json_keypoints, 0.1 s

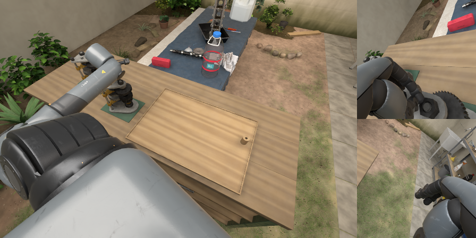R 486 -377 332, 0 0 -100, 100 0 0, 96, tips 17 -13 122, 29 106 123, 6 107 125, -18 107 121. L 343 695 208, 1 1 -100, -45 -90 -2, 0, tips 15 -54 115, 24 -52 121, 6 -44 68, -13 -40 60. Base. Head 43 54. Camera 104 55 719, 43 40 -81, 68 -73 0
{"right": {"points": [486.6, -376.8, 452.4, 428.5, -377.2, 332.4, 544.5, -377.1, 332.3], "thumb": [16.8, -12.7, 121.9], "index": [29.1, 106.0, 123.5], "middle": [5.6, 107.0, 124.6], "ring": [-18.0, 106.8, 121.1]}, "left": {"points": [342.0, 693.5, 328.4, 338.3, 686.1, 208.3, 347.2, 704.0, 208.6], "thumb": [14.6, -53.5, 114.6], "index": [24.0, -52.2, 121.0], "middle": [5.6, -44.4, 68.4], "ring": [-13.2, -40.1, 59.6]}, "base": [0.0, 0.0, 0.000], "head": [0.752, 0.941]}

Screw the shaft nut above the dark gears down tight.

{"right": {"points": [486.1, -381.1, 451.2, 428.1, -381.1, 331.2, 544.1, -381.0, 331.2]}, "left": {"points": [343.6, 686.2, 329.7, 340.1, 678.6, 209.5, 349.2, 696.4, 209.8], "thumb": [17.6, -43.5, 120.5], "index": [24.0, -51.2, 121.0], "middle": [5.6, -43.4, 73.4], "ring": [-13.2, -40.1, 65.6]}, "base": [0.0, 0.0, -0.001]}
